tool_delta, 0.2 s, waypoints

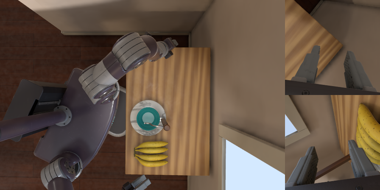R -20 1208 -453, 80 33 50, -38 92 1, 55. L 105 1121 230, 40 87 28, 72 -49 49, 44. Base. Camera 2172, -3 100 -1, 100 3 0

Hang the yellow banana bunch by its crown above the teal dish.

R507516500507474483500 L499499500500500500500 B500500500
